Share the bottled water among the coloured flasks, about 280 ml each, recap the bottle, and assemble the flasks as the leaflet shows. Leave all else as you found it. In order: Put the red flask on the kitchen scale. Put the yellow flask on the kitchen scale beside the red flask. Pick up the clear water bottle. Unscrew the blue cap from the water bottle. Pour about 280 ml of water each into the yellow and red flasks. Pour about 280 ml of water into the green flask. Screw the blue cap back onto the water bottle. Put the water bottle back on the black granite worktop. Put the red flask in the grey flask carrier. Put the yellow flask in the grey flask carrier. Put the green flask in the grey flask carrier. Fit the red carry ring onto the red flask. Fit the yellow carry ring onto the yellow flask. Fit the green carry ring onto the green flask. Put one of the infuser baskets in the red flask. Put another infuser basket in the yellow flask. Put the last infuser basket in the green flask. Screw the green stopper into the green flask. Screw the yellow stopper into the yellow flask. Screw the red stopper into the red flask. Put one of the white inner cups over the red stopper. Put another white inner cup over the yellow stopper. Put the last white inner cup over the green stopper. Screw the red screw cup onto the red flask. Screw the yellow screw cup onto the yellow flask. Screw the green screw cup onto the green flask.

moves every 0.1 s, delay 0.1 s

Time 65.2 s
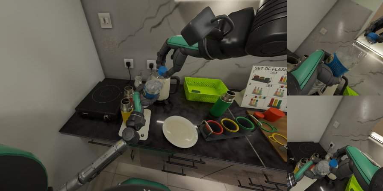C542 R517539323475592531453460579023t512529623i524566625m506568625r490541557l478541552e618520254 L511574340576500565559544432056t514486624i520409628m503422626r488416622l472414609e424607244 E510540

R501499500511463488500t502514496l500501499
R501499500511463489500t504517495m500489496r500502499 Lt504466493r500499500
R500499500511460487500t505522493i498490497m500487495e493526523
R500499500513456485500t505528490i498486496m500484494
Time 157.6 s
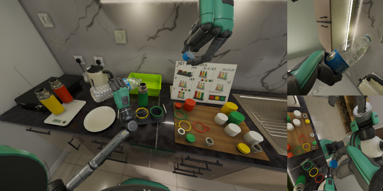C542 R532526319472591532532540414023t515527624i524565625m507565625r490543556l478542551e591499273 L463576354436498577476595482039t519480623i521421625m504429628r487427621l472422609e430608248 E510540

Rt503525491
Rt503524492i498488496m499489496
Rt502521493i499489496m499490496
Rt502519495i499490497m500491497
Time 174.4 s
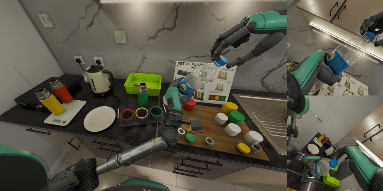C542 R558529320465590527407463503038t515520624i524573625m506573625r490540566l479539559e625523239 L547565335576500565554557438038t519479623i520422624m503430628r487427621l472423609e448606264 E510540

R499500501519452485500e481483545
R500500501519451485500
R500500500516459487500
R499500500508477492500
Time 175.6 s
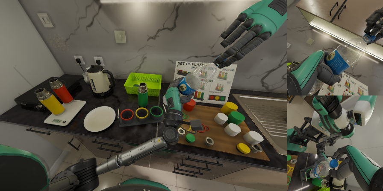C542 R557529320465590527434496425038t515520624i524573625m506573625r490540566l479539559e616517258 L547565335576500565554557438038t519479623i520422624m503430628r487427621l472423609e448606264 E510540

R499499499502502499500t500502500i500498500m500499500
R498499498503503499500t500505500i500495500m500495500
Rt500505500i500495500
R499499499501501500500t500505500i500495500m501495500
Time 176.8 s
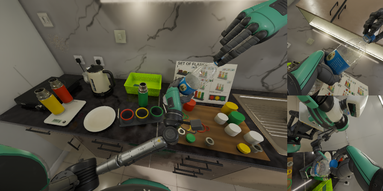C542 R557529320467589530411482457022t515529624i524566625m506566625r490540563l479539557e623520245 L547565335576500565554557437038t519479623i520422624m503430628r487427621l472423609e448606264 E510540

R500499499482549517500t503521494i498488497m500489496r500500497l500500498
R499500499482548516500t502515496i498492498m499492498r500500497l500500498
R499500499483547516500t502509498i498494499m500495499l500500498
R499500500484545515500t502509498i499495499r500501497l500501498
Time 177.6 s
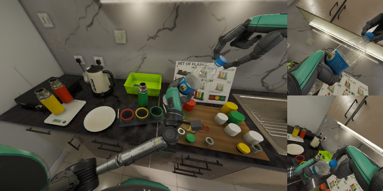C542 R557529319467589531459457581024t515527624i524566626m507566626r491541557l479541552e628529222 L547565335576500565553557438038t519479623i520422624m503430628r487427621l472423609e448606264 E510540

R499499500485541514500m500493497r499501499e497484510
R499499501484544515500t502515496i499492498m500493497r500502499
R499499501483547516500
R499500501482548516500e486460533
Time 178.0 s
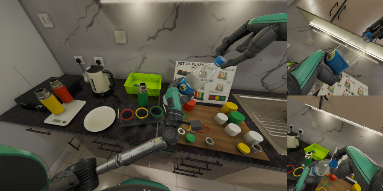C542 R556529319466589531523476594023t515527624i524566626m506566625r490543556l478542551e626521229 L547565335576500565554557438038t519479623i520422624m503430628r487427621l472423609e448606264 E510540

R499499502482548516500t503514496
R500499501481549516500
R500500500481549516500e473463534
R500500500481548516500
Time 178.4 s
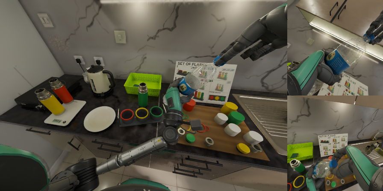C542 R556529320466589531581511557023t515527624i524566626m506566625r490543556l478542551e617505243 L547565335576500565554557438038t519479623i520422624m503430628r487428621l472423609e448606264 E510540

R500499500482545515500t502516496i498491497m500492497
R500500500488528509500
R500500500496511503500
Rt503517495
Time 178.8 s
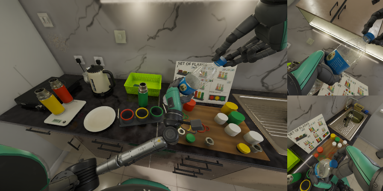C542 R557529320467589531594533506023t515527624i524565625m506566625r490543556l478542551e611499250 L547565335576500565554557437038t519479623i520422624m503430628r487428621l472423609e449606264 E510540

R500499499t503518495m500491497
hold
Ri499490497
Lt499458484m502522491r500506499l501504500
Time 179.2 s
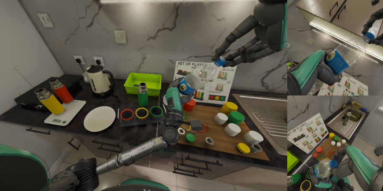C542 R556529320467589531594533506023t515527624i524566625m506566625r490543556l478542551e610499251 L547565335576500565554557438038t519479623i520422624m503430628r487428621l472423609e448606264 E510540

hold
hold
hold
hold
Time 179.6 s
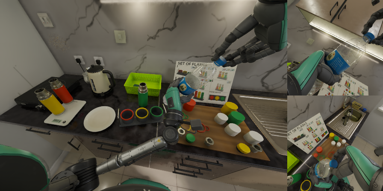C542 R556529320467589531594533506023t515527624i524565625m507566625r490543556l478542551e610499251 L547565335576500565554557437038t519479623i520422624m504430628r487428621l472423609e448606264 E510540

hold
Rt502517496i498491498m499492497
hold
hold
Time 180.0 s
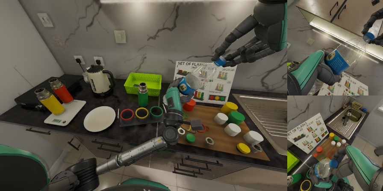C542 R556529320467589531594533506023t515527624i524565626m506566625r490543556l478542551e611499250 L547565335576500565554557437038t519479623i520422624m504430628r487428621l472423609e448606264 E510540

Rt502514496i499492498m500493497
R501498499t501506499i500496499m500497499
Rt500499500i500501500m501500500
R500499500t500499500m500501500
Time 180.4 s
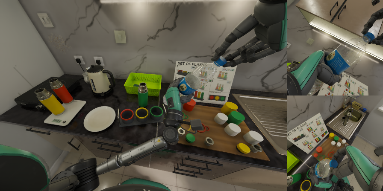C542 R557529320467589531594533506024t515527625i524566626m506566626r490543556l478542551e611499250 L547565335576500565554557437038t519479623i520422624m504430628r487428621l472423609e448606264 E510540

Rt500499500i500502500m500502500
R500499500501497499500t500498500i500502500m500502500
R500499500506482494500t500496500i500504500m500504500e508504489
R500500499512467489500t501494500i500506500m500506500r500498504l500499504
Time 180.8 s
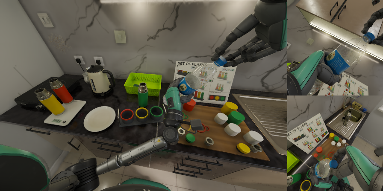C542 R557529320467589531594532511029t514525625i524568626m506569626r490543556l478542551e612499249 L547565335576500565554557438038t519479623i520422624m504430628r487428621l472423609e448606264 E510540

R500500498515460486500t501496500l500499503
R500500498516458485500m500502500r500498507l501498506
R500500499516458486500l500499503e522529469
R500500500516458486500l500500503
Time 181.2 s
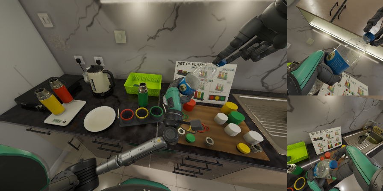C542 R556529320467589531574505567038t515520625i524574626m506574626r490541561l478540555e621510238 L547565335576500565553557438038t519479623i520422624m504430628r487428621l472423609e448606264 E510540

R500500500516458486500r500500502l500500502
R501500499516458486500r500500502
R501500499515458486500r500500502
R501500500515458486500l501500501
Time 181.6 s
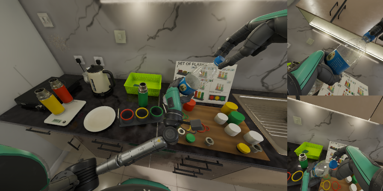C542 R556529319467589530520475595039t515520625i524574626m506573626r490541564l478540558e627524226 L547565335576500565554557438038t519479623i520422624m504430628r487428621l472423609e448606264 E510540

R501500501515460487500r500499501
R500500501515462488500
R500499501510474492500l500499501
hold
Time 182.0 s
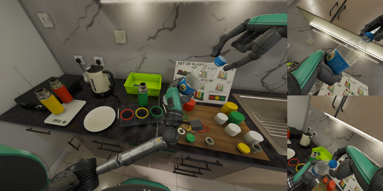C542 R557529320467589531462457582039t515520625i524574626m506573626r490540566l479540559e628529222 L547565335576500565554557438038t519479623i520422624m504430628r487428621l472423609e448606264 E510540

R500499500501498500500
hold
hold
hold
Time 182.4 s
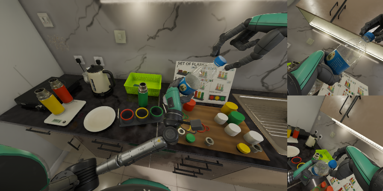C542 R557529320467589531458456579039t515520625i524574626m506573626r490540566l479539560e628529222 L547565335576500565554557438038t519479623i520422624m504430628r487428621l472423609e448606264 E510540

Lt498457484i500517498r501506498
hold
hold
hold
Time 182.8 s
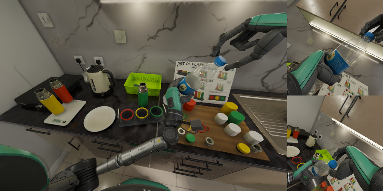C542 R557529320467589531458456579039t515520625i524574626m506573626r490540566l479539560e628529222 L547565335576500565554557438038t519479623i520422625m504430628r487428621l472423609e448606264 E510540

hold
hold
hold
hold
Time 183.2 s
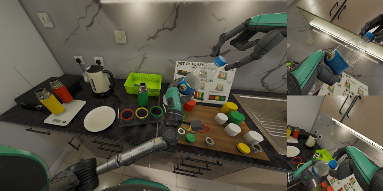C542 R557529320467589531458456579039t515520625i524574626m506573626r490540566l479539560e628529222 L547565335576500565554557438038t519479623i520422625m504430628r487428621l472423609e448606264 E510540

hold
R499501499499499501500t500502500i499497500m500498500
R499502498498499501500t500506500i499493500m500494500
hold
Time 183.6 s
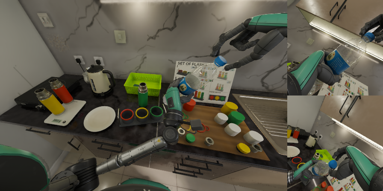C542 R557529319466589530457457579037t515521625i524572626m506572626r490540566l479539560e628529222 L547565335576500565554557438038t519479623i520422625m504430628r487428621l472423609e448606264 E510540

Rt500506500i500493500m500494500
Rt500502499i500497499m500498499
R500500500t501515496i499491497m500492497r500501499l500501499
Rt502529490i498485495m500486494r500500497l501500497
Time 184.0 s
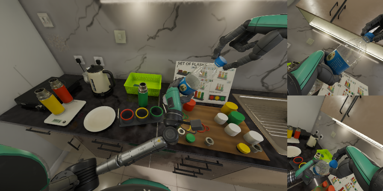C542 R557529319466589529457457580027t515525625i524566626m506567626r490540566l479539560e628529222 L547565335576500565554557438038t518479623i520422625m504430628r487428621l472423609e448606264 E510540

R500500500499502501500t503535486i498482494m499483493
R500499500494516505500t503534486r500500497l501501497
R500499500488531510500t503532487r500500497l501501497
R499499500485540513500t503529489i498485495m500484493r500500497e498485508
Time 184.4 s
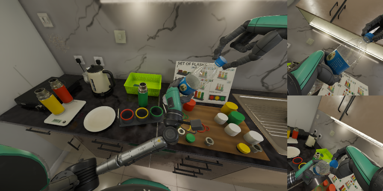C542 R557529319466589529473461588022t515528624i524564625m505567625r490540562l479540556e628529222 L547565335576500565553557438038t518479623i520422625m504430628r487428621l472423609e448606264 E510540

R499499500484542514500t503525491i498487496m501487495r500500497l500500498
R499499500484543514500t503520493i498490497m501489496r500500497l500500498 Lt500457484l500504501
R499500501484543514500t503517495i497491498m501491497l500500498
R499499501484543514500t503514496i497493498m500492497r500501498l500501498e485464531
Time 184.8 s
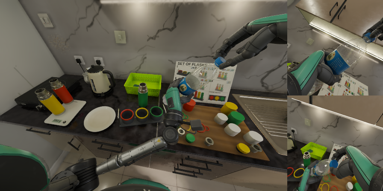C542 R556530319465589529536483592022t513528624i525564625m506567625r490540559l479540553e625518231 L547565335576500565553557438038t518479623i520422625m504430628r487428621l472422609e448606264 E510540

R500499501483542514500t505511498i498495499m500493498r500501498l500501498 Ll500503500
R500499500483542514500t508505500i499498500m499496499
R500499500483543514500t511508499m499493498r499501499l500501499e476468529
R500500500483543514500t512509498i499498499m499492497r499502499
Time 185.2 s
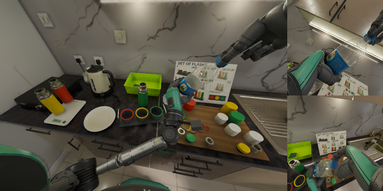C542 R556529320465589530583515554023t511527624i524562625m507568626r491541557l479541551e617504243 L547565335576500565553557437038t518479623i521422625m504430628r487428621l472422609e448606264 E510540

R500500500484541513500t506510498i500498500
R500501500489527508500t500504499i500498499m499493498
Rt498503500i500498500m499493498r500500501l500500501 Lt503457484i500515498
Rm499495499
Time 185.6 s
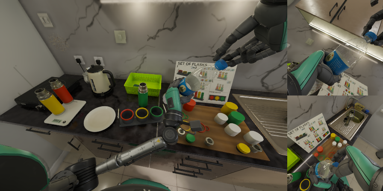C542 R557529320466589530594534506014t519533623i523560625m507565625r490542556l478542551e611499250 L547565335576499565553558438037t517479623i521423625m505430628r488427621l472421609e448606264 E510540

Rt499502500r500501500
Rt499501500m500497499
R499500499t499499500i500501500m500498499r500500501l501499501
Rt498498500i500502500r500499502l501499502
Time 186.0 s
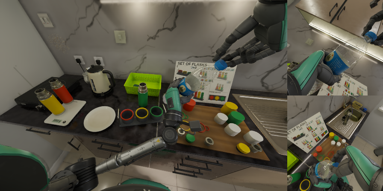C542 R557529320466589530594534506014t518532624i523559625m507564625r490543557l478542552e611499251 L547565335576499564553558438037t517479623i521423625m505430628r488427621l472421609e447606265 E510540

Rr500498503l501499503
Rt498498500m499498499r500499503
Rr500499503l500499503 Lt504457484
Ri501501500m500499499r500499503
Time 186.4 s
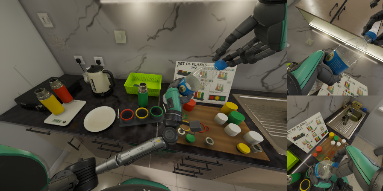C542 R557529320466589530594534506017t517530624i523561625m506564625r490541560l479540555e611499251 L547565335576499564553558438037t518479623i521423625m505430628r488427621l472421609e447606265 E510540

Rt497499500l500499502
Rt497500500m500499500r500500502
Rt497502499i500499500m500497499r500500501
Rt497505499i499498500r500501498l501501499
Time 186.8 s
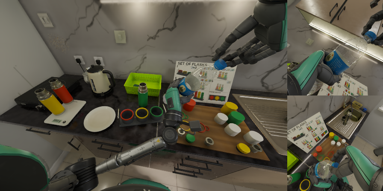C542 R557529320466589530594534506018t518530624i524562625m507565625r490540563l478539557e611499251 L547565335576499565553558438037t518479623i521423625m505430628r488427621l472422609e448606265 E510540

Rt497504499l501501498
Rr500500497
Rt496501500r500501497l500500498
Rt497500500m500498500r500500499l500500499
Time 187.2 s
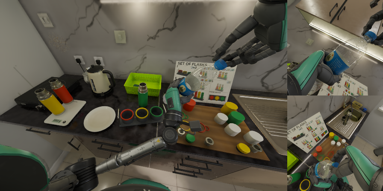C542 R557529320466589530594534506016t518531624i523560625m507565625r490541561l479540555e611499251 L547565335576499565553558438037t518479623i521423625m505430628r488427621l472422609e448606265 E510540

Rt499500500m500499500
R500499499t500500499m500501500r500500502l500500501
Rt500499500i500502500 Lt505457483
Rt499498500i500503500m500502500r500500501
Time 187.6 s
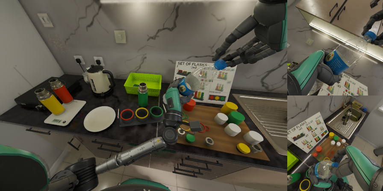C542 R557529320466589529594534506017t519530624i523560625m507566626r490541560l478540555e611499251 L547565335576499565553558438037t519479623i521423625m505430628r488427621l472422609e448606265 E510540

Rt498497500i500504500m500502500
Rt497495500i500506500m500505500 L500500501
R502493497t495490501i500510501m500507500r500500502l500500502e499494492
R505485494t494488501r500499503e499489486
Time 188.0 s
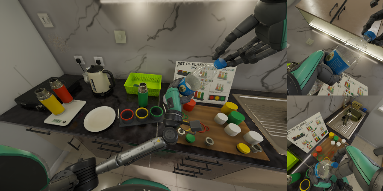C542 R557529320466589529594534506025t520527624i523565625m507569625r490541561l478540555e610498249 L547565335576499565553558438037t520479623i521423625m505430628r488428621l472422609e448606265 E510540

R508479493t493489500i501506500m499503500e500491487
R508479493500500501500t497497500r500499503l500500502e501495491 Lt501458484m500521492l501503500
R505486495t500502500
Ri500501500
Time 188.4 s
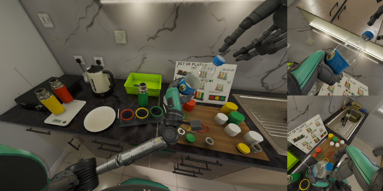C542 R560521317465589529594535506042t514516624i524573625m506573625r490540565l478540558e610495246 L547565335576500565554557438037t522479623i520422625m504431627r488429621l472424609e448606265 E510540

Rt501503500l501499501
R500500501l501499501
Lt499458484i500517498
hold
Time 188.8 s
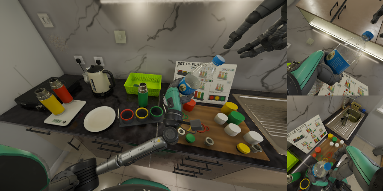C542 R560520317465589529594535506038t515520624i524573625m506573625r490540566l479539559e610495245 L547565335576500565554557438037t522479623i520422625m504431627r488429621l472424609e448606264 E510540

hold
hold
hold
hold
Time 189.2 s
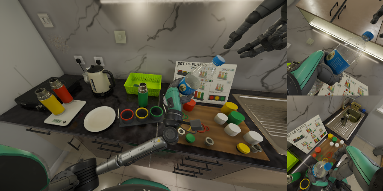C542 R560520317465589529594535506038t515520624i524573625m506573625r490540566l479539559e610495245 L547565335576500565554557438037t521479623i520422625m503431627r488429621l472424609e448606264 E510540

hold
hold
Lt498458484
B500503500
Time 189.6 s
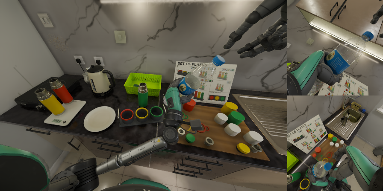C542 R560520317465589529594535506038t515520624i524573625m506573625r490540566l479539559e610495245 L547565335576500565554557438037t521479623i520422625m503431627r488429621l472424609e448606264 E510540

B500510500
B500519500
R495499500500500499500 B500527500
L494500501 B500534500
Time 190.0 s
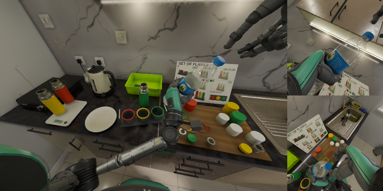C542 R560521317465589529593535506038t515520624i524573625m506573625r490540566l479539559e607495246 L547565335576500565553557438037t520479623i520422625m503431628r487428621l472424609e445606265 E510540

B500541499
B500547499
B500552499
B500556500
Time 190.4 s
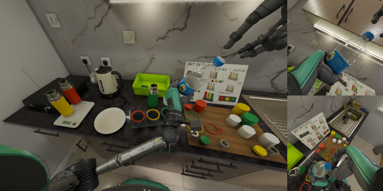C542 R560520317466589529594534506038t515520624i524573625m506573625r490540566l479539559e607495246 L547565335576500565554557438037t520479623i520422625m503431628r487428621l472424609e445606265 E510540

B500559500
B500561500
L499500500501500500500 B500562499
B500562499
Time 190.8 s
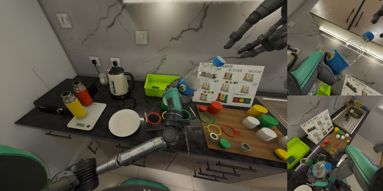C542 R560520317466589529594534506038t515520624i524573625m506573625r490540566l479539559e607495246 L547565335576500565554557438037t520479623i520422625m503431628r487428621l472424609e445606265 E510540

Lt498458484i501517498 B500560500
B500558500
B500555499
B500550499
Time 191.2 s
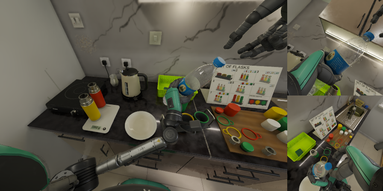C542 R560520317466589529594534506038t515520624i524573625m506573625r490540566l479539559e608495246 L547565335576499565554557438037t519479623i521422625m503431628r487428621l472423609e445606265 E510540

B500545500
B500539500
B500532500
B500524500
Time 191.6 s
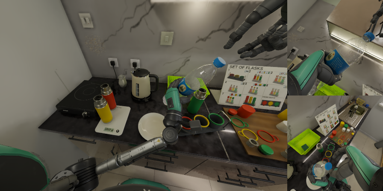C542 R560520317466589529594534506038t515520624i524573625m506573625r490540566l479539559e610495245 L547565335576499565554557438037t519479623i521422625m503431628r487428621l472423609e447606265 E510540

B500516500
B500508500
hold
hold
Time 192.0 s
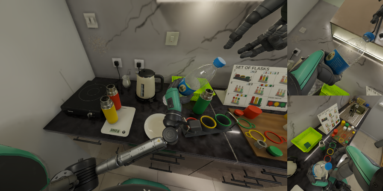C542 R560520317466589529594534506038t515520624i524573625m506573625r490540566l479539559e611495245 L547565335576499565554557438037t519479623i521422625m503431628r487428621l472423609e449606264 E510540

hold
hold
hold
hold
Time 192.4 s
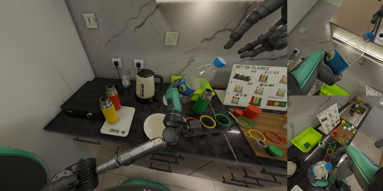C542 R560520317466589529594534506038t515520624i524573625m506573625r490540566l479539559e610495245 L547565335576499565553558438037t519479623i521422625m503431628r487428621l472423609e448606265 E510540

hold
hold
hold
hold
